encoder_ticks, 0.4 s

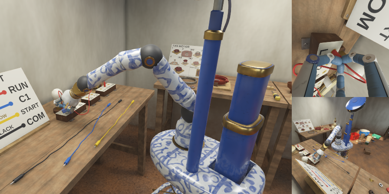R joints -62 34 -25 93 -34 17 61, 600 384 69, 72 18 -67, 64 17 75, 1, tips 0 -4 129, 8 6 133, -9 6 133. Torso joints 359. Base. Camera -370 763 542, 64 -66 -39, -71 -70 3
1346,2433,1758,3101,1656,2238,2739,1,0,-4,129,8,6,133,-9,6,133,359,0,0,2048

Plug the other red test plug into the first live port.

1357,2430,1772,3094,1662,2251,2726,0,0,-3,127,-5,-3,123,3,-2,123,357,0,0,2048
